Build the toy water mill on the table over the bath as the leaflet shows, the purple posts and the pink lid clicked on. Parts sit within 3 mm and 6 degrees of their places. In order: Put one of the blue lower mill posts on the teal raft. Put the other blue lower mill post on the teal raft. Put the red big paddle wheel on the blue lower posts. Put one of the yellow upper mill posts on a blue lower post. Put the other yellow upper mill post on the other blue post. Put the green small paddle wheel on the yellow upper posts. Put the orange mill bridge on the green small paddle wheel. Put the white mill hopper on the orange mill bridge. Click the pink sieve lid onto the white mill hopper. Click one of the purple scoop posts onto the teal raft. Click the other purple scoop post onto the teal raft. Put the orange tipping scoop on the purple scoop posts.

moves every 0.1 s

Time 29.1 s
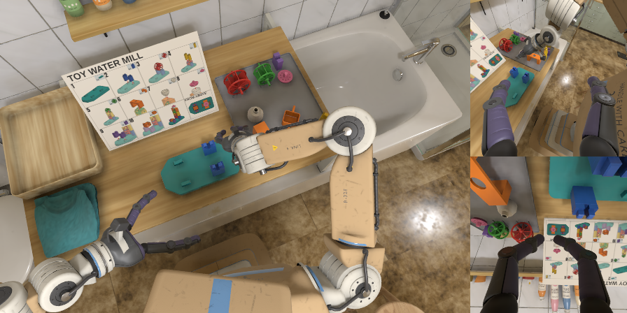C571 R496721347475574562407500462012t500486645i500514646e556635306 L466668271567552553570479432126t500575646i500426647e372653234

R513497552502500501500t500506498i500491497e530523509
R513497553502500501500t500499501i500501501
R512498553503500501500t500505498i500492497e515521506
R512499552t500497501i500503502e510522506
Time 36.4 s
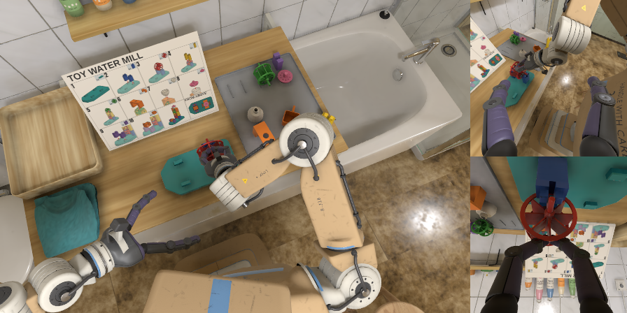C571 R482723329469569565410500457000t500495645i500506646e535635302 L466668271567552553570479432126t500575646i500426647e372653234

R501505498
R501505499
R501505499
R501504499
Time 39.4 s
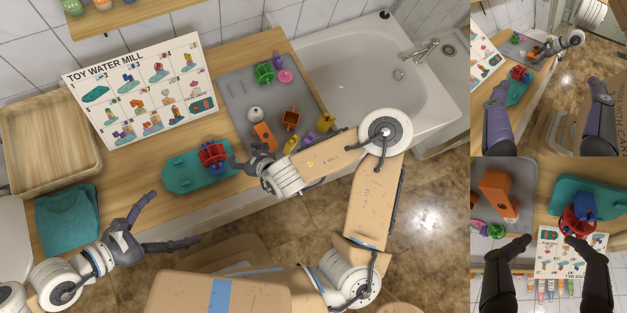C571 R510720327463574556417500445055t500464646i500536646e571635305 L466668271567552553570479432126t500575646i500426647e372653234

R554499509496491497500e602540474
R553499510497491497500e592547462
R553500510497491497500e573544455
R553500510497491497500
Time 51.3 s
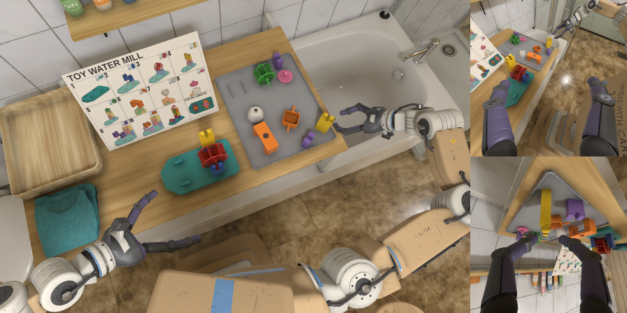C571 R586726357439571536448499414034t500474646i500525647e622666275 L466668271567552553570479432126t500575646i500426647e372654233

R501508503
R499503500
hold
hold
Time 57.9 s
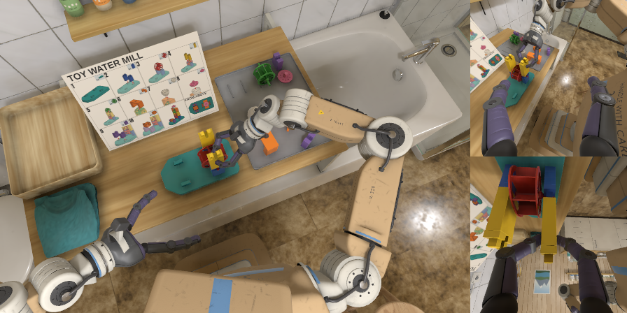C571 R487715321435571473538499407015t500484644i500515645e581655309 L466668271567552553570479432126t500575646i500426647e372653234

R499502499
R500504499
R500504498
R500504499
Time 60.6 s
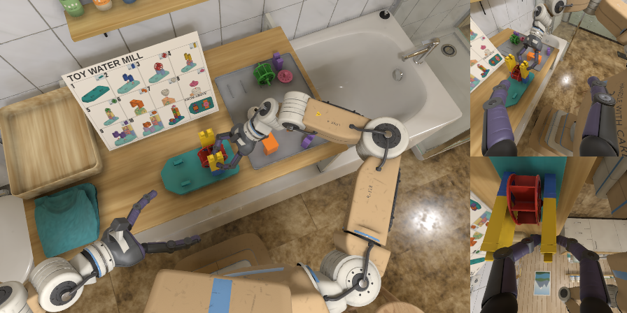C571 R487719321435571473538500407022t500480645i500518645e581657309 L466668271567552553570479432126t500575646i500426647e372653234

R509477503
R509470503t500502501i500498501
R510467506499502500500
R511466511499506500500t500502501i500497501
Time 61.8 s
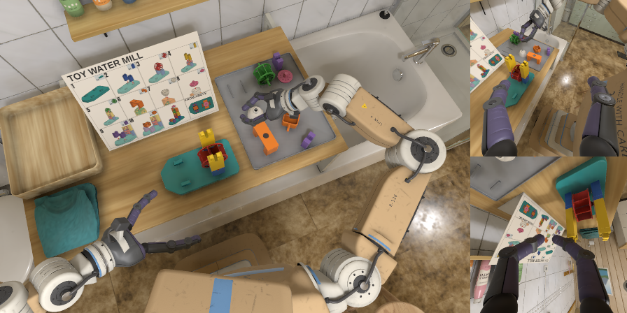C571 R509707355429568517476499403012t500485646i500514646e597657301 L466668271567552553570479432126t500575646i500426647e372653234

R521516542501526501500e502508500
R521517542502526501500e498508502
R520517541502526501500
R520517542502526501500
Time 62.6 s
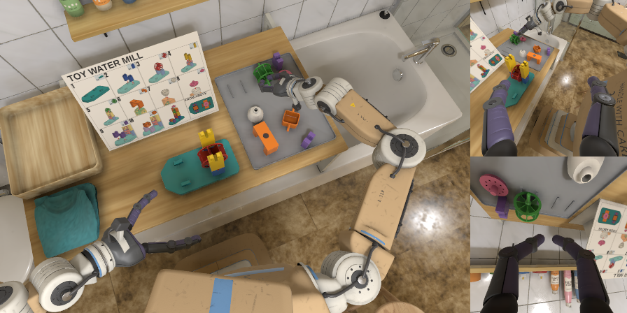C571 R527722393457566562418499443012t500485646i500514647e591664305 L466668271567552553570479432126t500575646i500426647e372653234

R511516531502518500500
R506514525502514500500
R501512516501508500500
R498509510501504500500
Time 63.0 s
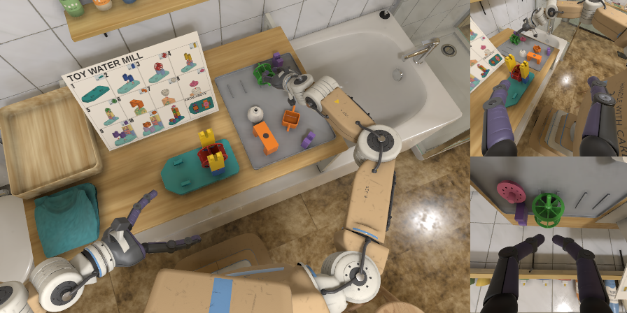C571 R532729404470565570408499461012t500485646i500514647e582669309 L466668271567552553570479432126t500575646i500426647e372653234

R498504503
hold
hold
hold
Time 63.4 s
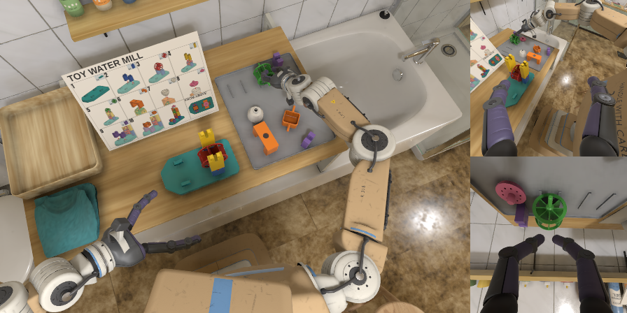C571 R531731406471564571407500462012t500485646i500514647e581670310 L466668271567552553570479432126t500575646i500426647e372653234

hold
hold
R498498498
hold
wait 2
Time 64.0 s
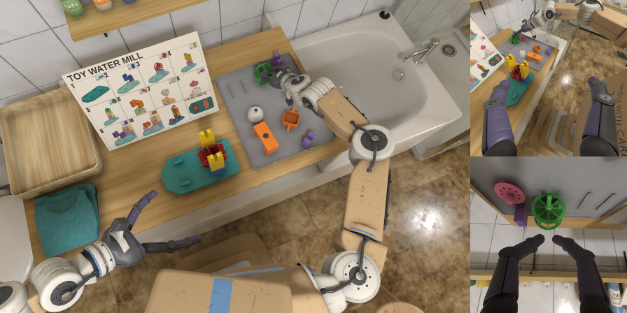C571 R531731406471564571407500462012t500485646i500514647e580670310 L466668271567552553570479432126t500575646i500426647e372653234

R497506504
R494514510
R492519514
R493517513
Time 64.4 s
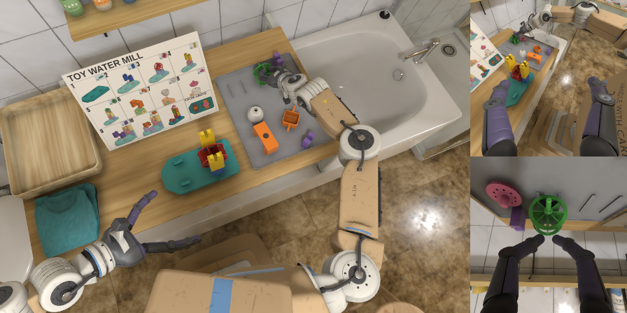C571 R529736410471565570408499462012t500485646i500514647e573674311 L466668271567552553570479432126t500575646i500426647e372653234

R495513510500501499500
R497508505
R499503501
hold
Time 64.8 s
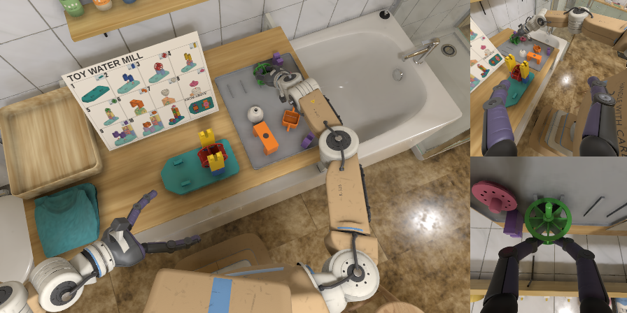C571 R527741413471565571407500463011t500485646i500513646e564678312 L466668271567552553570479432126t500575646i500426647e372653234

hold
Rt500504500i500496500
hold
Rt500504500i500496500
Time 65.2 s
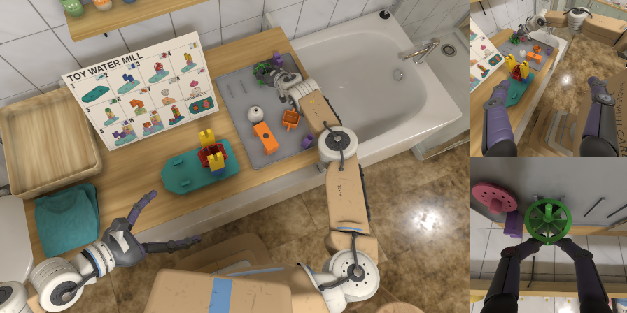C571 R527741413472565571407500463004t500489646i500510646e564678312 L466668271567552553570479432126t500575646i500426647e372653234

Rt500504500i500496500
Rt500504500i500496500
Rt500505500i500495500
Rt500506497i500491495
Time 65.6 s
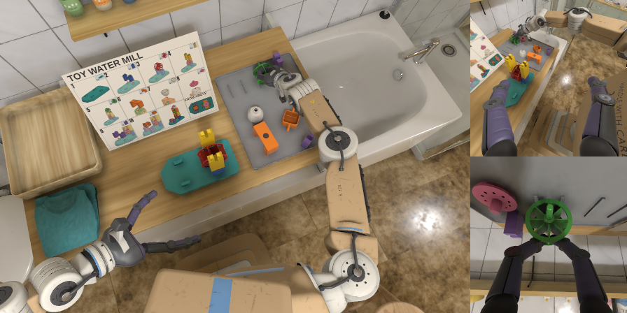C571 R528741413472565571407500463000t500492647i500508647e564678312 L466668271567552553570479432126t500575646i500426647e372653234

Rt500518489i500473483
Rt500528480i500460468
Rt500530479i500458466
R500496497i500458466
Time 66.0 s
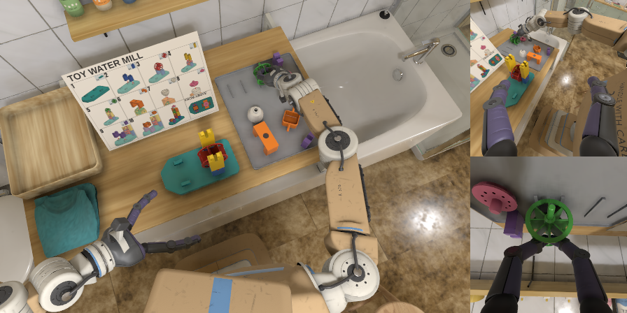C571 R527741413472565571407500463000t500494644i500506645e564678312 L466668271567552553570479432126t500575646i500426647e372653234

R500488497
R499479495
R494472487
R489467477
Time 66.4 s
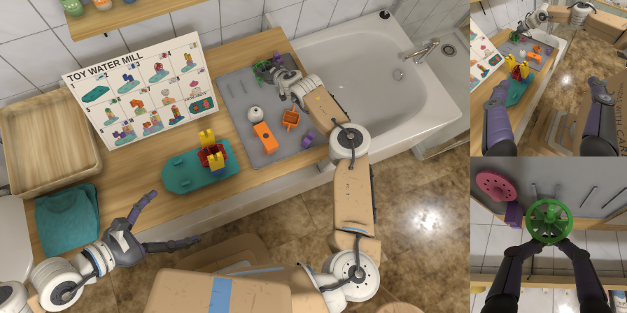C571 R526733411472565571407500463000t500494644i500506645e569673312 L466668271567552553570479432126t500575646i500426647e372653234

R483466466e526475496
R479467458
R477469456
R476469454
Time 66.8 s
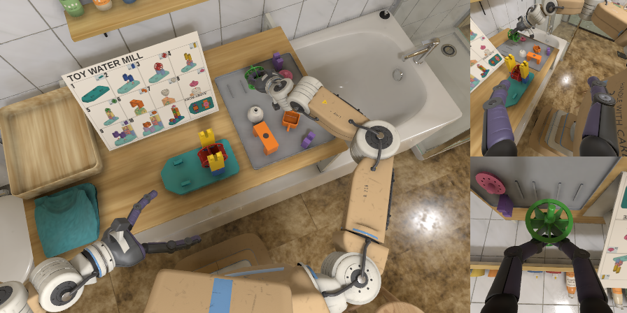C571 R517720394472564571407500463000t500494644i500506645e580664310 L466668271567552553570479432126t500575646i500426647e372653234

R476471455
R476472455
R476472454
R475472454e484481502
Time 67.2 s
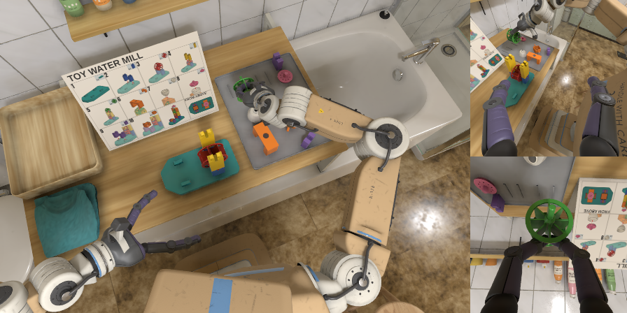C571 R508709376471564571407500463000t500494644i500506645e580658309 L466668271567552553570479432126t500575646i500426647e372653234

R475473454e479478502
R474473453e474474501
R475474453500500500500e469464497
R475474452e465454491
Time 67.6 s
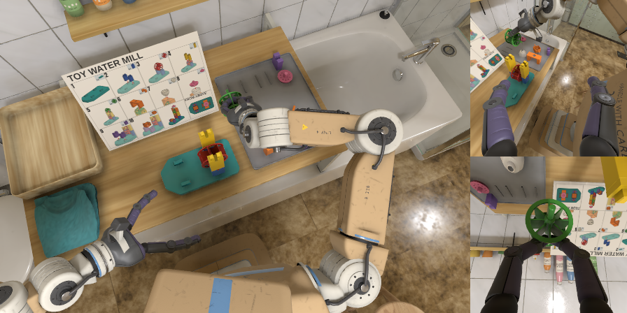C571 R497698357471563571407500462000t500494644i500506645e571646309 L466668271567552553570479432126t500575646i500426647e372653234

R476476453e462450485
R475477452e459447477
R476481454e459449471
R478486457e462456467
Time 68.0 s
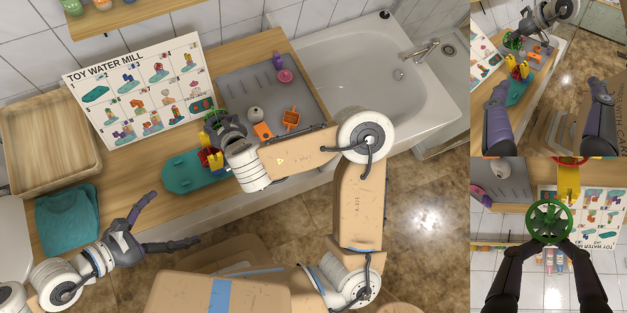C571 R487690338471564571407500462000t500494644i500506645e555625300 L466668271567552553570479432126t500575646i500426647e372653234

R483495465e467469471
R488506473e472482478
R493517484e475492486
R498525493e479501495
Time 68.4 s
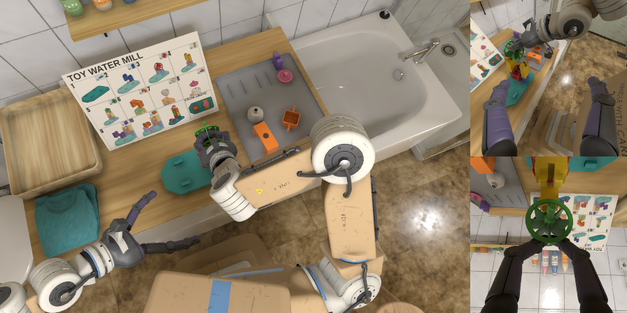C571 R482694329471564571407500463000t500494644i500506645e543616290 L466668271567552553570479432126t500575646i500426647e372653234

R500523497
R501516498
R502508499
R502502499t500528481i500458465
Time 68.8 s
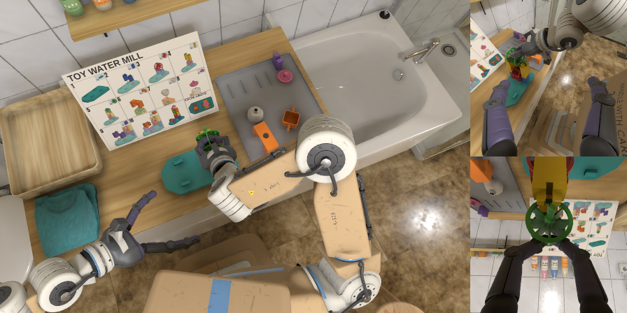C571 R482700329471564571407500462000t500494644i500506645e538618291 L466668271567552553570479432126t500575646i500426647e372653234

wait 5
R502499499
hold
R502499499
hold
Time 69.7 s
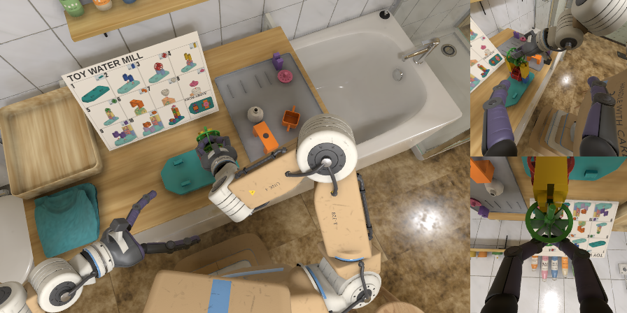C571 R482701329471564571407500462000t500494644i500506645e538618291 L466668271567552553570479432126t500575646i500426647e372653234

hold
R501500500500499500500
R501502501500496500500
R501503502500495500500
R501504501
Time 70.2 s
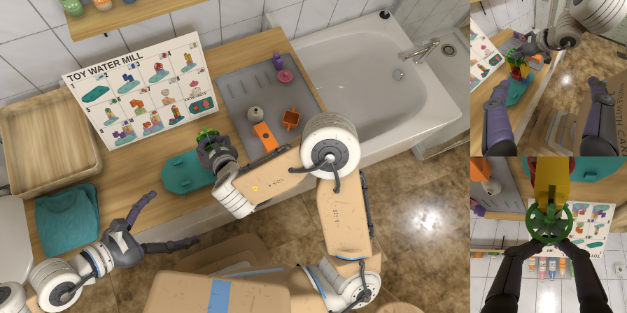C571 R482702329468565570409500458000t500494644i500506645e540619293 L466668271567552553570479432126t500575646i500426647e372653234

R501504499
R501504498
R501504498
R501505499
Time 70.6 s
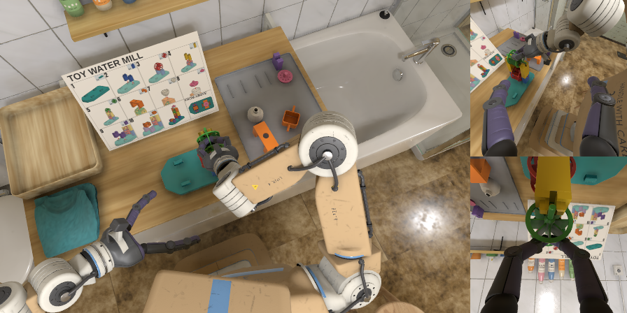C571 R482704329468565569409500458000t500494644i500506645e540621294 L466668271567552553570479432126t500575646i500426647e372653234

R501505499
R501505499
R501505499
R501504499
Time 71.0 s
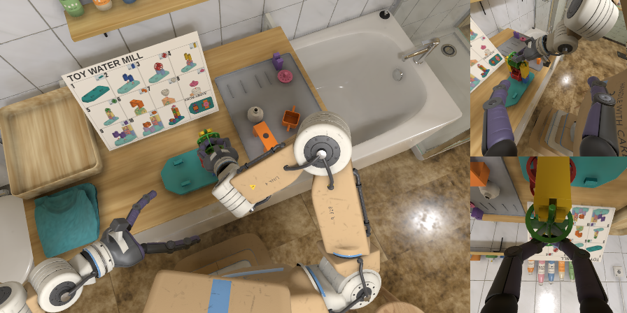C571 R482707329468565569409500458000t500494644i500506645e538623295 L466668271567552553570479432126t500575646i500426647e372653234

R501504499
R501504499
R501502499
R501500499
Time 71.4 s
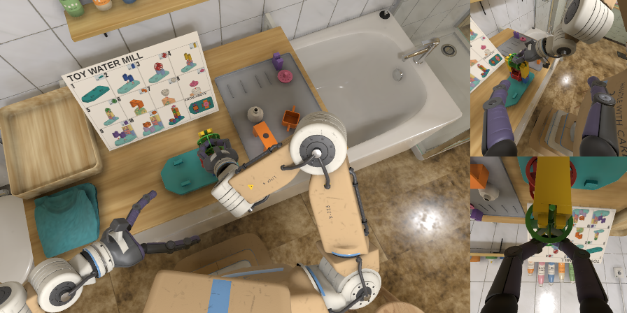C571 R482709329468564569409500458000t500494644i500506645e537624296 L466668271567552553570479432126t500575646i500426647e372653234

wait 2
Rt500516491i500473484
Rt500502499i500497499
Rt500498500i500502500
Rt500497500i500504500
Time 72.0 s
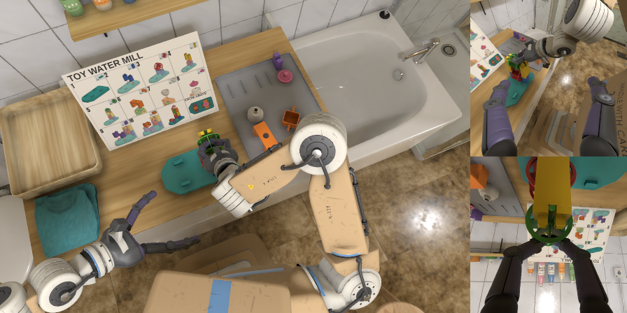C571 R482709329468564569409500458000t500492645i500508646e537624296 L466668271567552553570479432126t500575646i500426647e372653234

Rt500496500i500503500
hold
Ri500503500
hold
R502496497i500503500
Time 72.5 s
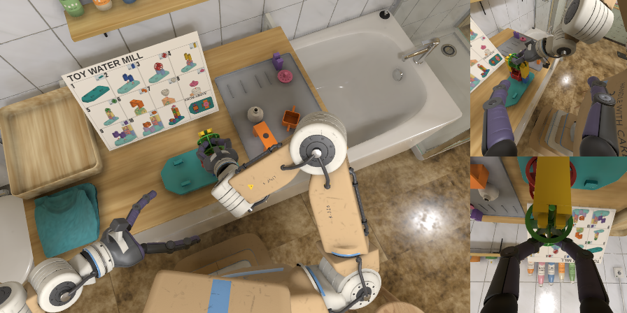C571 R482709329468564569409500458005t500489645i500511646e537624296 L466668271567552553570479432126t500575646i500426647e372653234

R504490492t500498500
R506483489t500498501
R507477488t500498501i500501501e511482488
R509476490499500500500t500487501i500512501e517482489
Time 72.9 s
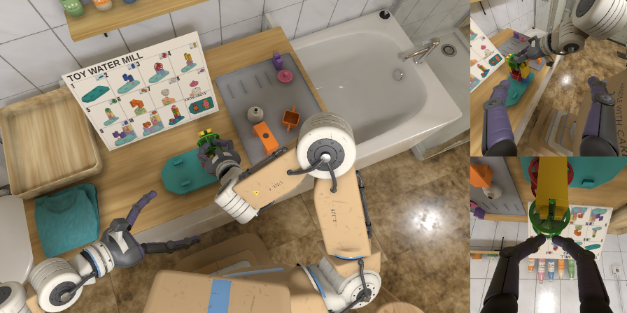C571 R484703326468564569409500458010t500487645i500513646e539619292 L466668271567552553570479432126t500575646i500426647e372653234

R513480494t500477501i500523501
R519489500498499499500
R527501506498499498500
R535512510497499498500
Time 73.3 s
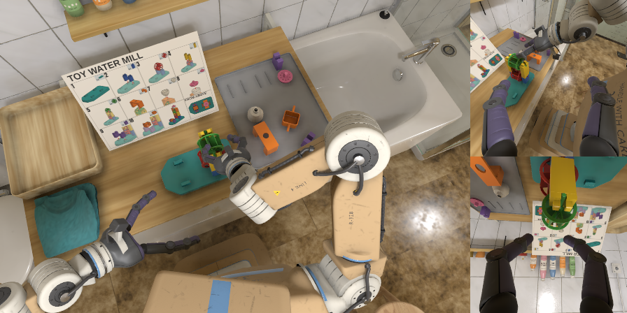C571 R491699326468566568410500457053t500465646i500534647e550616292 L466668271567552553570479432126t500575646i500426647e372653234

R540520512496499498500
R542525513496499498500
R542527514497499498500e551531516
R541529515497499498500e558541514
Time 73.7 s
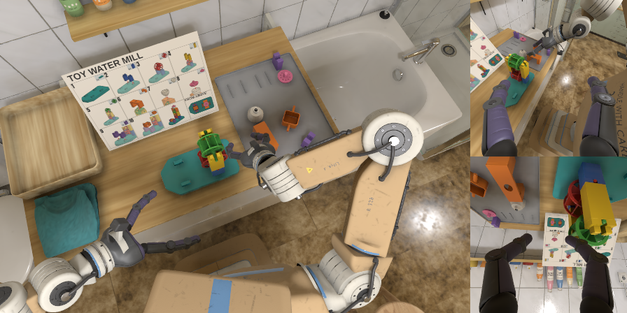C571 R508709331469571563411500455056t500464646i500536647e571626300 L466668271567552553570479432126t500575646i500426647e372653234

R539529514496499498500e560548508
R539530515496499498500e560553500
R536528514497499498500e554549492
R530526513498499498500
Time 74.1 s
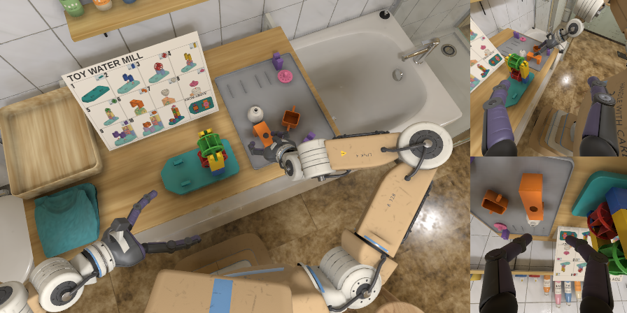C571 R524722338469575559411500454056t500464646i500536647e595646300 L466668271567552553570479432126t500575646i500426647e372653234

R523524512498499499500
R513519509
R505514506
R500508504500500499500
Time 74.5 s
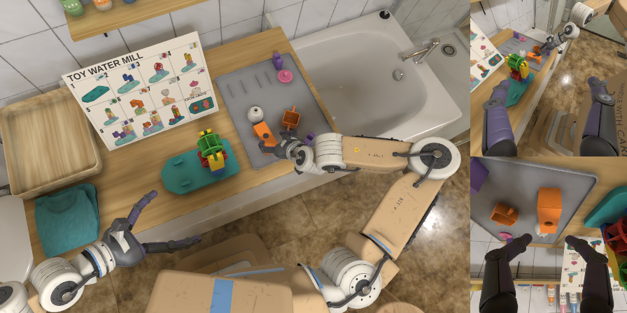C571 R531731342470576557412500453056t500464646i500536647e603656297 L466668271567552553570479432126t500575646i500426647e372653234

R499503502
hold
hold
hold
hold
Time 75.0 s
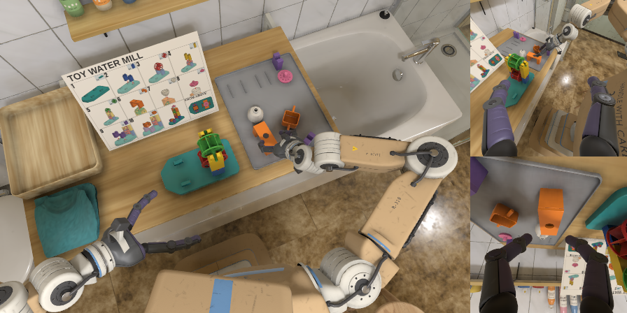C571 R531732343470577557412501453056t500464646i500536647e602656297 L466668271567552553570479432126t500575646i500426647e372653234

hold
R498497498
hold
hold
hold
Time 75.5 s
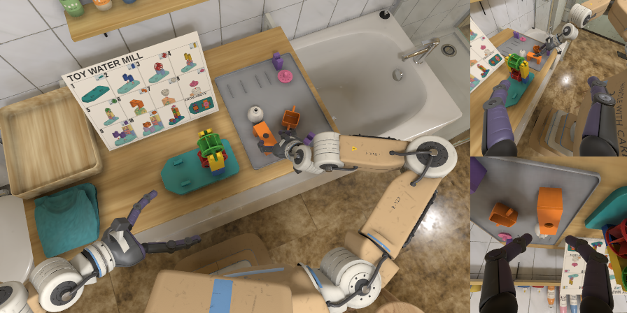C571 R530732343470577557412501453056t500464646i500536647e602656298 L466668271567552553570479432126t500575646i500426647e372653234

R496508503
R493517508501500501500
R492522511
R493521511t500501500i500498500
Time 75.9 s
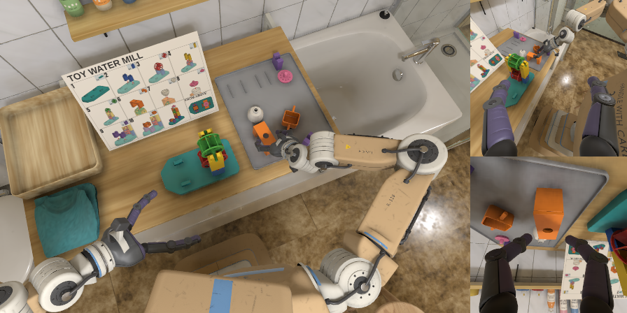C571 R528738346470576557412500453056t500464646i500536647e599659300 L466668271567552553570479432126t500575646i500426647e372653234

R494516508t500506499i500491499
R496510504t500501500i500498500
R498504501
Rt500498500
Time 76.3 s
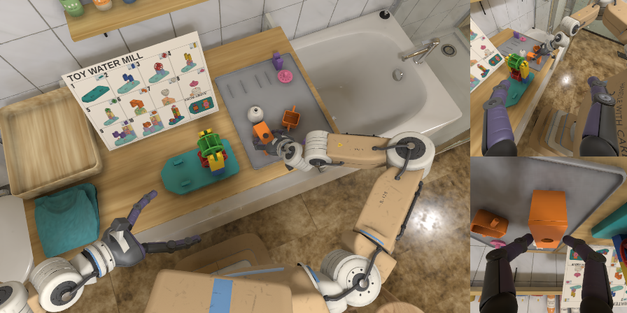C571 R526744349470576557412500453050t500466646i500532647e597662302 L466668271567552553570479432126t500575646i500426647e372653234

Ri500501500
R500498499t500505500i500495500
hold
Rt500505500i500494500
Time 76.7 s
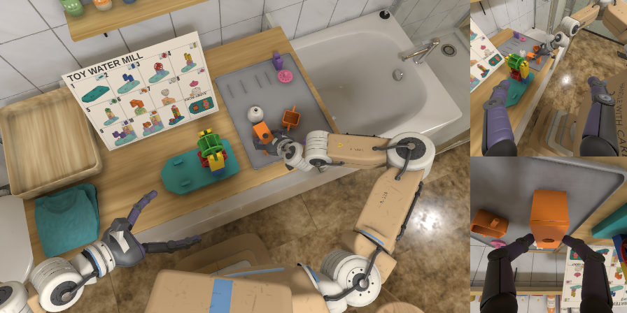C571 R526744349470576557412500453043t500470646i500530647e597662302 L466668271567552553570479432126t500575646i500426647e372653234

Rt500505500i500494500
Rt500501500i500498500
Rt500514496i500480493
Rt500527489i500462482
Rt500535483i500451472
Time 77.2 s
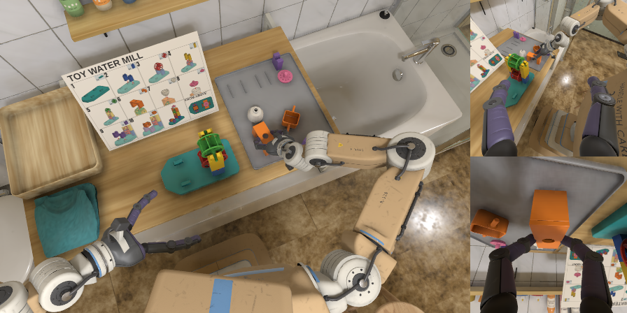C571 R527744349470576557412500453037t500473646i500527646e597662302 L466668271567552553570479432126t500575646i500426647e372653234

R500497499i500453473
R500489499t500534484i500452473
R499478498
R496466497
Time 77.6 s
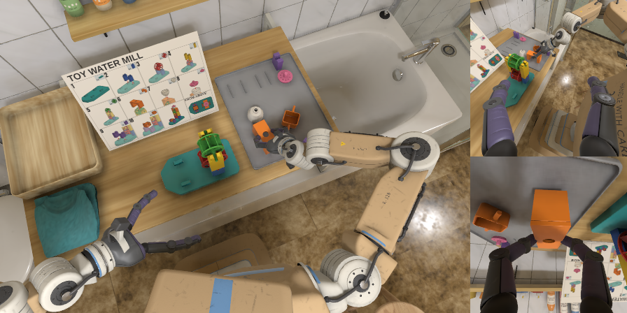C571 R526738349469576557412500453037t500474645i500527646e598660301 L466668271567552553570479432126t500575646i500426647e372653234

R492457495500501499500
R483452492
R475451488500502500500e469463508
R469453485500503500500
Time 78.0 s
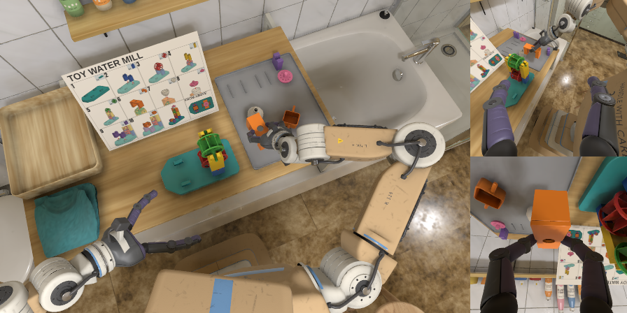C571 R519719346470576558411500455037t500474645i500527646e592649302 L466668271567552553570479432126t500575646i500426647e372653234

R466455483499503499500
R464457482499503499500
R463458482
R462460481500503500500e454460488
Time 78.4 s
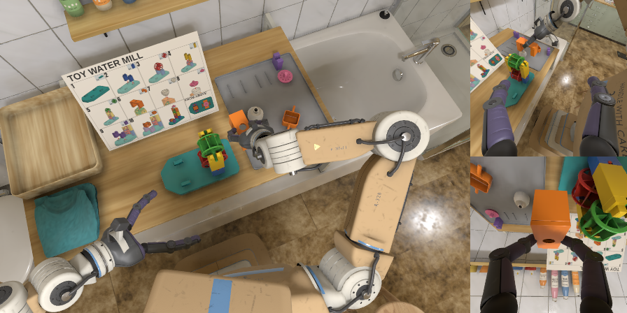C571 R504702339473576558409500458037t500474645i500527646e575633303 L466668271567552553570479432126t500575646i500426647e372653234

R461460480500503500500e454458481
R463464481500503500500e458466480
R464469482500502500500e461470478
R470479485500502500500e467479481
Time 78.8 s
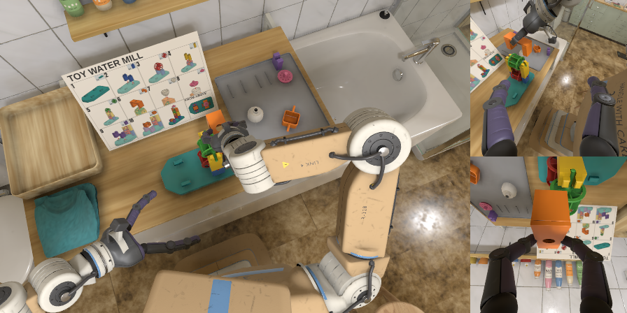C571 R488689332475576560408500462037t500474645i500527646e557617294 L466668271567552553570479432126t500575646i500426647e372653234

R475488487e471489487
R483504491e479501497
R491516495
R497519498
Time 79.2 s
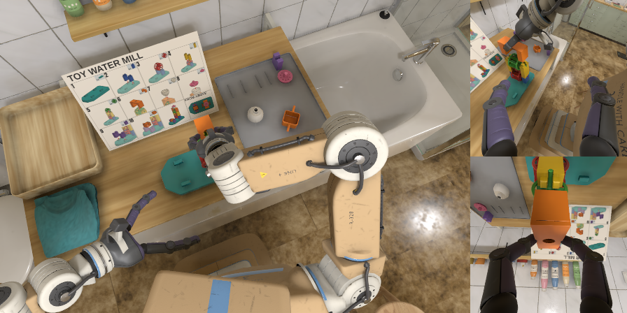C571 R482692329476577560407500463037t500474645i500527646e547616292 L466668271567552553570479432126t500575646i500426647e372653234

R500515498500500500500
R502509498
R502502499
hold
hold
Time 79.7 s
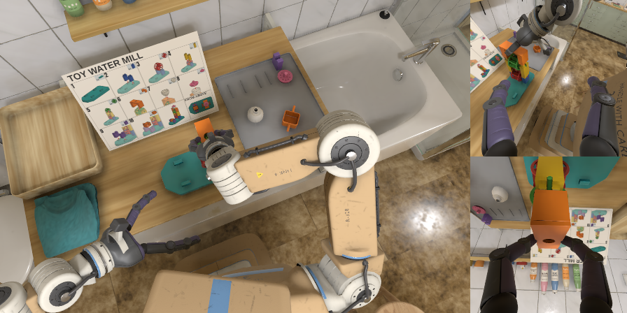C571 R482695329476577560407500463037t500474645i500527646e546618293 L466668271567552553570479432126t500575646i500426647e372653234

hold
hold
R502499499
R503499499
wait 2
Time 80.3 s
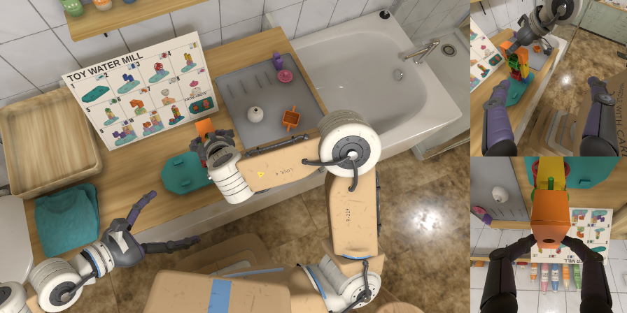C571 R482695329476577560407500463037t500474645i500527646e546618293 L466668271567552553570479432126t500575646i500426647e372653234

R501499499
hold
R501500500
R501501501499500501500
R501502501
R501503500
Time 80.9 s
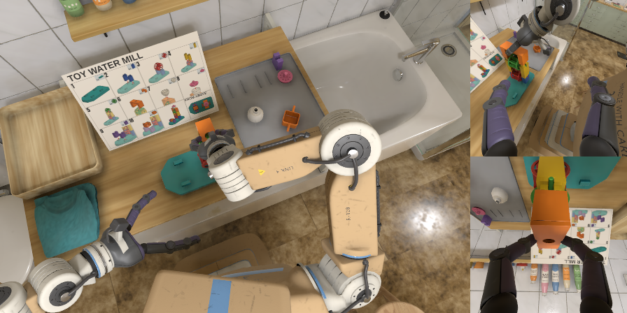C571 R482696330476577559407499463037t500474645i500527646e547619294 L466668271567552553570479432126t500575646i500426647e372653234

R500504499
R500504498
R501504498
R501505499
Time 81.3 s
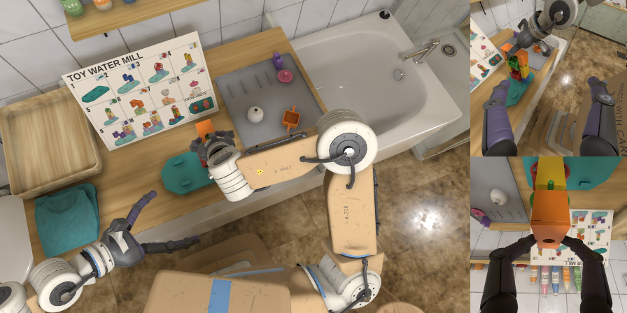C571 R482698329476577559407499463037t500474645i500527646e546620295 L466668271567552553570479432126t500575646i500426647e372653234

R501505499
R501504499
R501502499
hold
